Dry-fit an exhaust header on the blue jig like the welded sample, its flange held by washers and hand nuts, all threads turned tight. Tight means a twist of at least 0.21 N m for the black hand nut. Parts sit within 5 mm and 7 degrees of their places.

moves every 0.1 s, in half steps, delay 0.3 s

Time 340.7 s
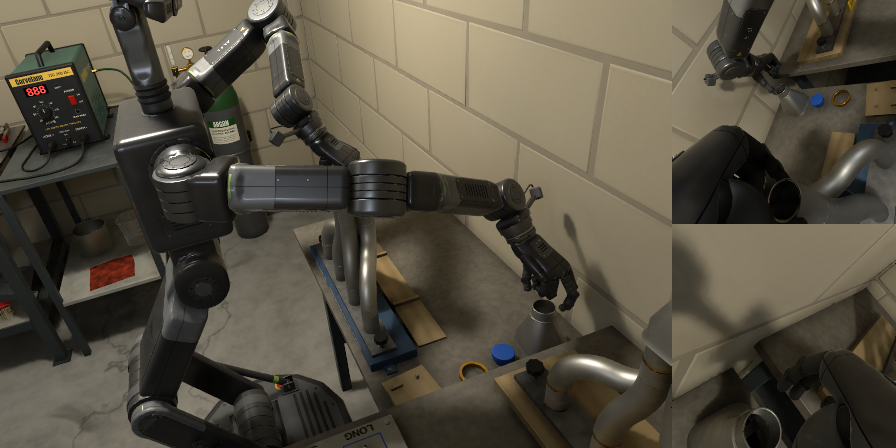C532 R586687449500600500568500426066t515507624i524587625m506587625r490540566l478539559e505605433 L489644500500600502411499546020t516478624i515431625m507455563r490457556l478458551e456562582

R498506503500478500500 L497496501t500502500i500498500
R495506511500482500500 L497482501t500502500i500498500
R493504510500486500500 L498468503t500505500i500493500m500500502r500501501l500501501e486476500
L495454511t500505500m500501505r500503503
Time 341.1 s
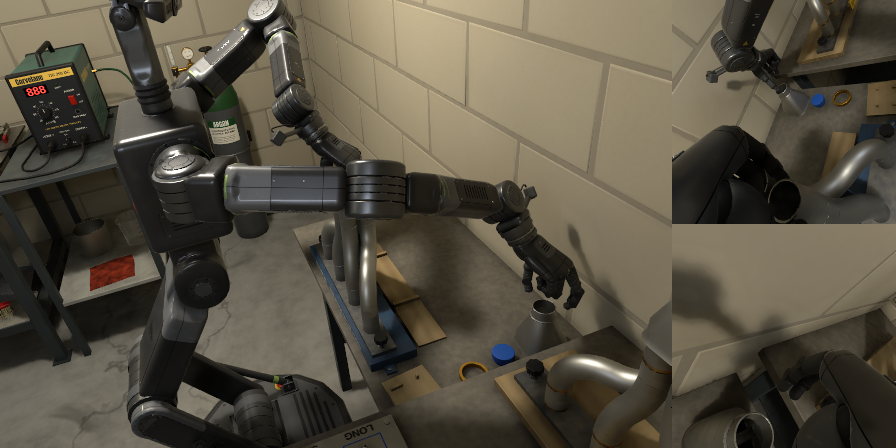C532 R587686448501600500578500438066t515507624i524587625m506587625r490540566l478539559e504604428 L489644500499600502411498546023t515480624i515430625m507455563r490457556l478458551e456562582

R495498504 L490450525t500503500i500495500m500502507r500502506l501502505
R496498502500500500500 L485460558m500501507r500501504l501501504
R498498503 L481476589499498504500m499500506r500500503l501502504
L476488610497496508500r500500502l500501505e433510597
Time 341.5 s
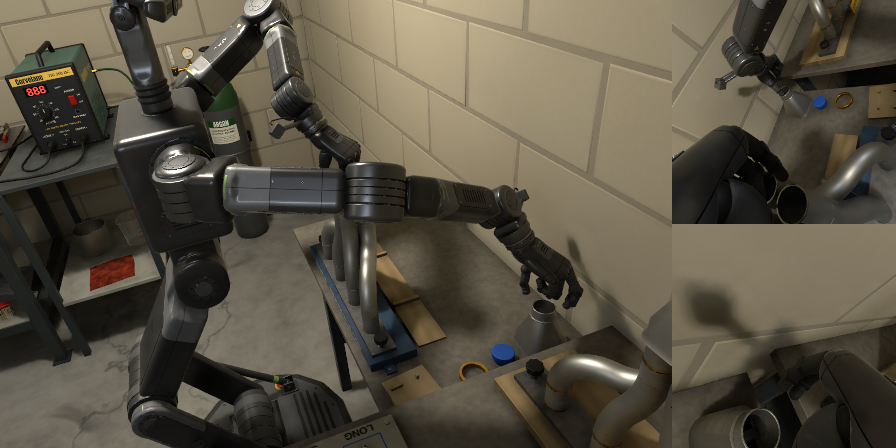C532 R586687449500600500583500444066t515507624i524587625m506587625r490540566l478539559e504603427 L489637501500600502411499546031t515485624i515423625m507456566r490460558l478459552e451557584

L476492617497496508500r500500502e422516600
L473492617497498508500m500500501r500500502e415524597
L473492615498498506500r500500502e408532592
L472492616r500500502e400538587
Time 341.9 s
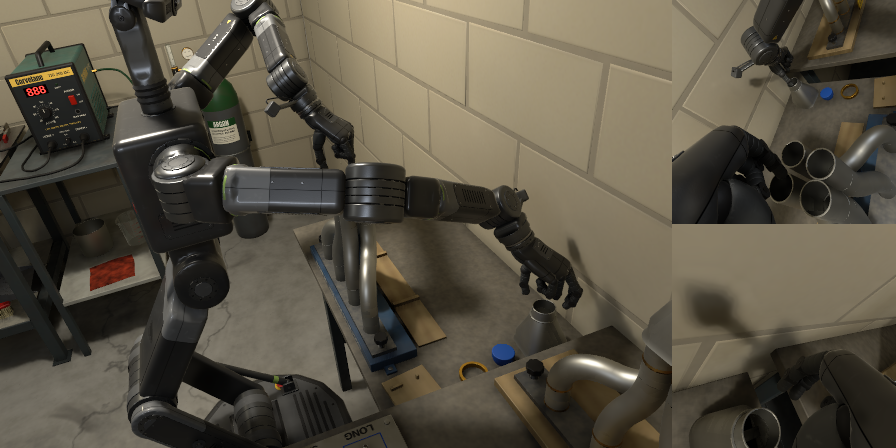C532 R586688450500600500583500444066t515507624i524587625m506587625r490540566l478539559e504604427 L485633518497600501410497544031t515485624i515422625m506456573r490460562l479461558e438558603

L472492616r500500502e395546579
L473490615502502497500e393550568
L472488612503504495500
L474486601505504493500
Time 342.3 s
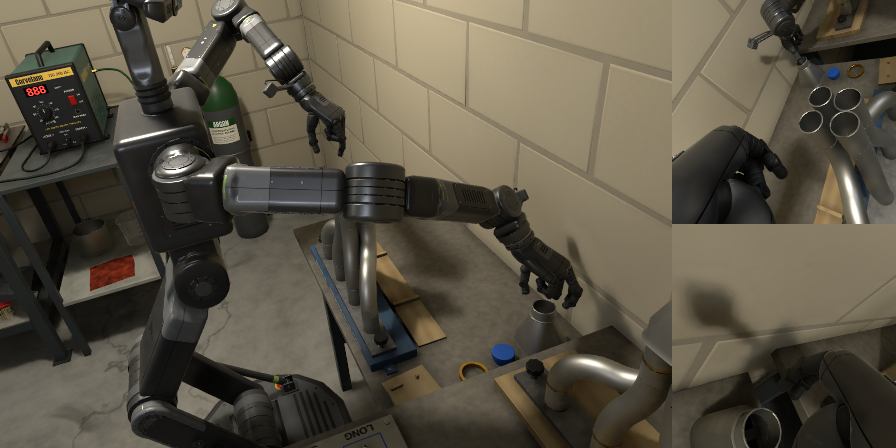C532 R586688450500600500583500444066t515507624i524587625m506587625r490540566l478539559e504604427 L480631541494600499410495543031t515485624i515422625m506456574r490460565l478461560e418566621

L477484586505502493500
L481484570503502495500
L486486553502502497500
L492492529
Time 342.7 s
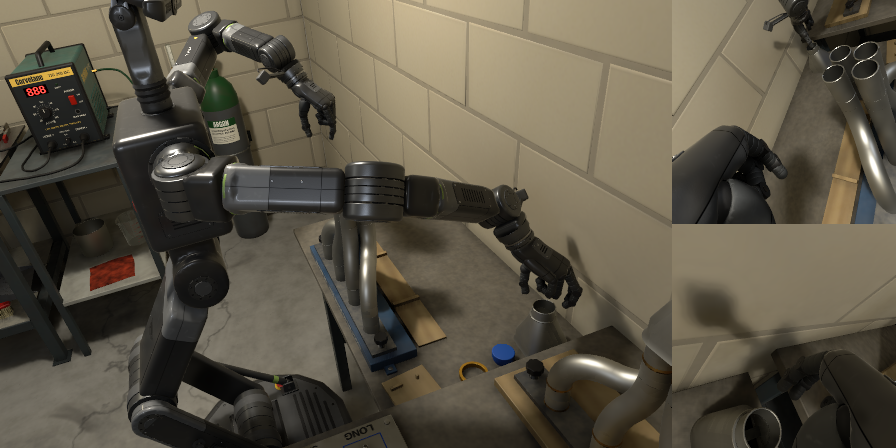C532 R586687450500600500583500444066t515507624i524587625m506587625r490540566l478539559e504604427 L475629563497600501411497545031t515485624i515422625m506456574r490460566l478461560e398577630

L496496509
hold
hold
hold
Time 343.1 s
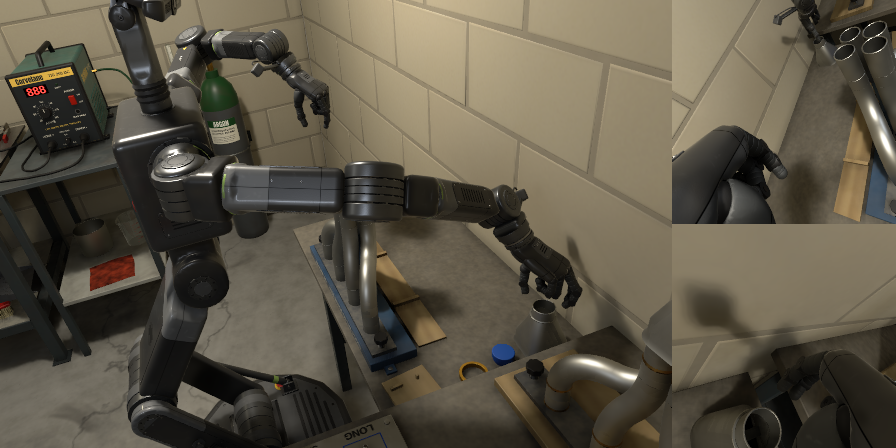C532 R586687450500600500583500444066t515507624i524587625m506587625r490540566l478539559e504604427 L473627572500600502411499546031t515485624i515422625m506456574r490460566l478461560e391582632

L498498499501500498500
hold
hold
hold
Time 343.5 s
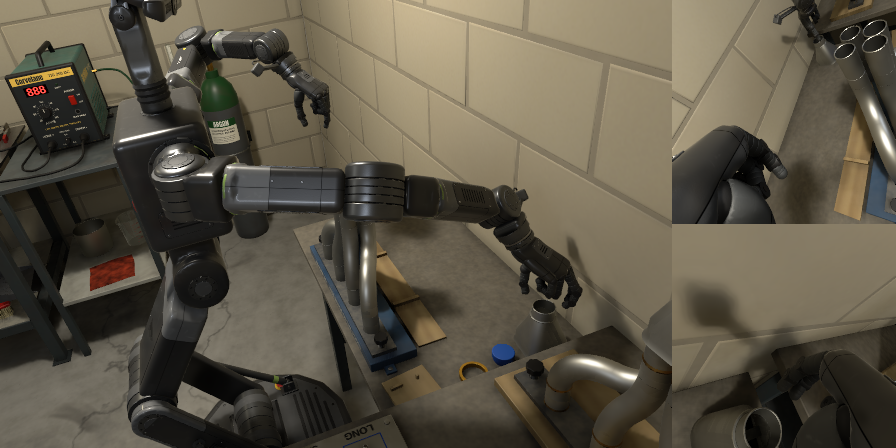C532 R586688450500600500583500444066t515507624i524587625m506587625r490540566l478539559e504604427 L473627572500600502411499546031t515485624i515422625m506456574r490460566l478461560e391582632

R500490493
R502486489
R501492496
R497506505
R495508507
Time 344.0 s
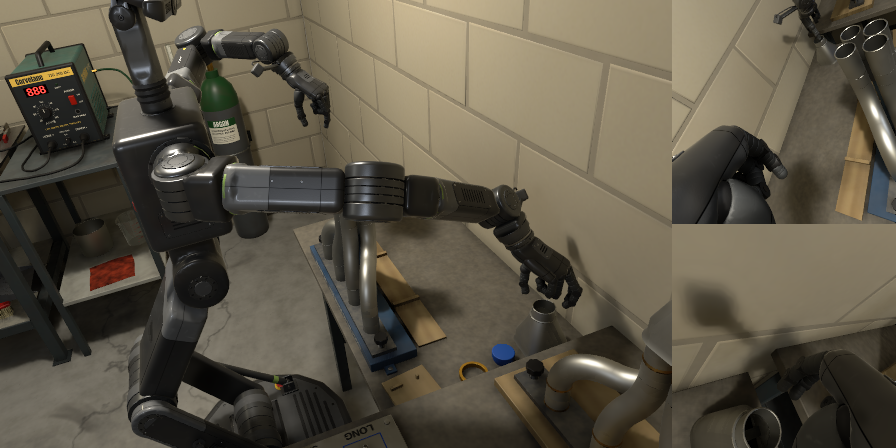C532 R586687449500600500583500444066t515507624i524587625m506587625r490540566l478539559e504603426 L473627572500600502411499546031t515485624i515422625m506456574r490460566l478461560e391582632

hold
R497498501
hold
hold
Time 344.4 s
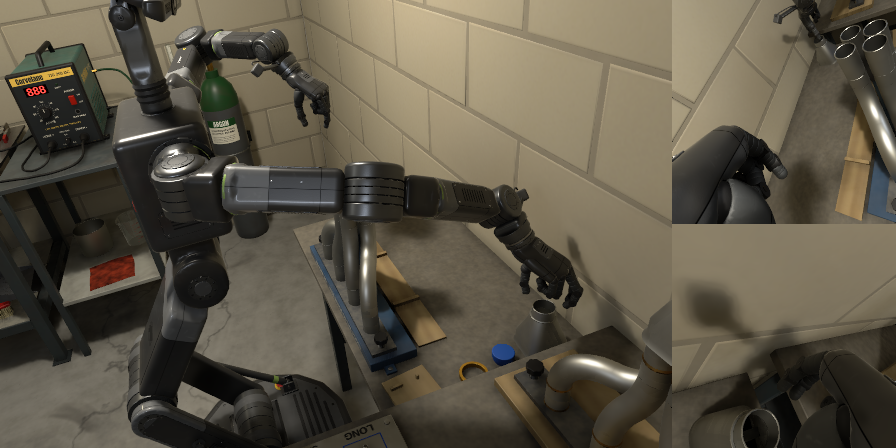C532 R586687450500600500583500444066t515507624i524587625m506587625r490540566l478539559e504604427 L473627572500600502411499546031t515485624i515422625m506456574r490460566l478461560e391582632

R498510499
R498524499t500504500i500497500m500497500
R496536499t500506500i500495500m500495500
R497536498
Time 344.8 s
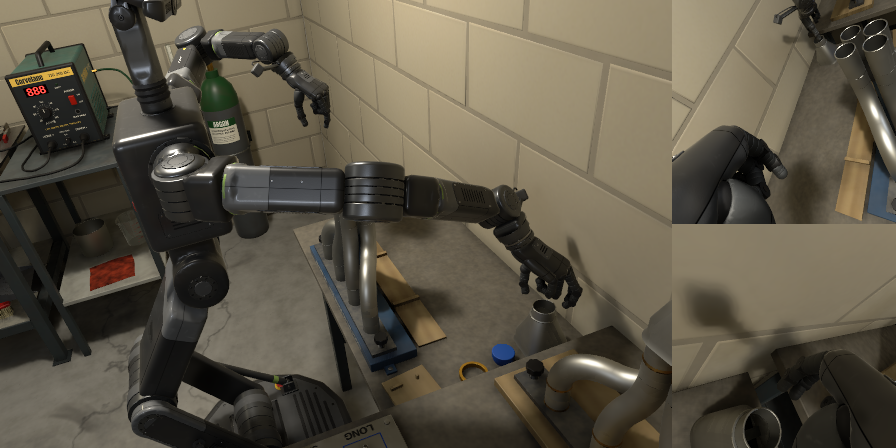C532 R586688450500600500583500444066t515507624i524587625m506587625r490540566l478539559e504604427 L473627572500600502411499546031t515485624i515422625m506456574r490460566l478461560e391582632

R497534498t500505500i500495500m500495500
R498524499t500505500i500495500m500495500
R497514501502500501500i500495500m500495500
Rt500504500i500495500m500495500
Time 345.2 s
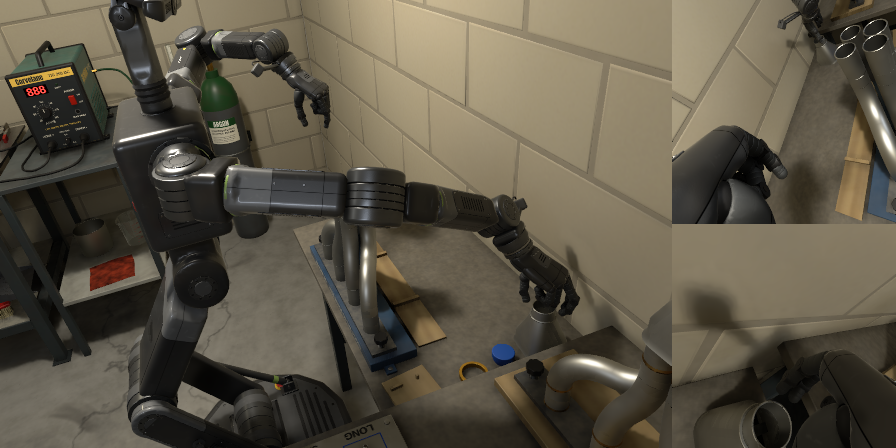C532 R586695450500600500583500444056t515512624i524583625m506583625r490540566l478539559e504609429 L473627572500600502411499546031t515485624i515422625m506456574r490460566l478461560e391582632

Rt500503500i500495500m500495500
Rt500504500i500495500m500495500
Rt500499500i500499500m500495500
Rt500507499i500496499m500497499
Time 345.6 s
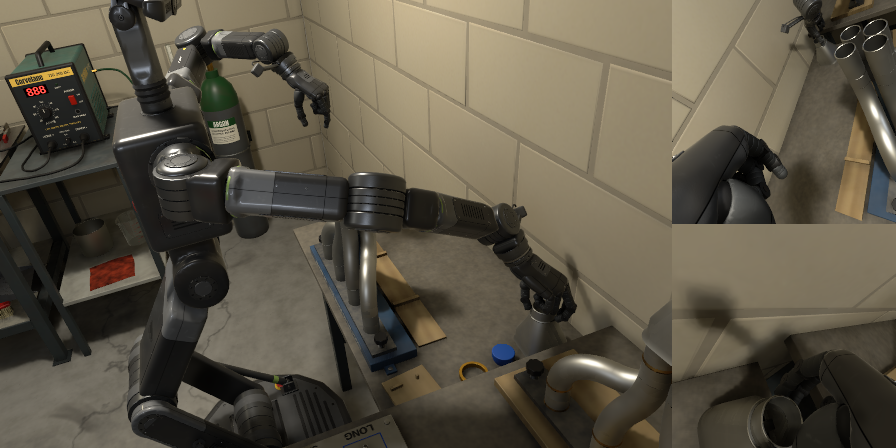C532 R586698450499600501583501444045t515517624i524577625m506577625r490540566l478539559e504610430 L473627572500600502411499546031t515485624i515422625m506456574r490460566l478461560e391582632

Rt501522496i499489498m500491497r500500497l500500498
Rt503537489i498483496m500485494
Rt504539487i498481495m500483494r500500497l501500497
Rt504539486i498479494m500481493r500500497
Rt504535488i498480495m500482494r500500497l501501498
